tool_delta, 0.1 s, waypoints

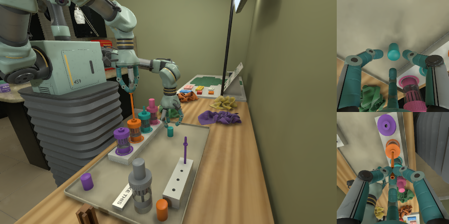R -158 157 620, 0 100 0, -42 0 91, 2, tips 0 -10 146, 7 4 147, -8 4 146. L 4 353 692, 0 100 0, -63 0 -77, 45, tips 0 31 146, 27 -15 147, -26 -15 147. Base. Camera 431, -1 39 92, 100 2 0

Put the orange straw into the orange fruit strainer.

R500500510500500477498t500512494i484491489m516491490 L501500500500500500501t500500500i500500500m500500500 B500500500
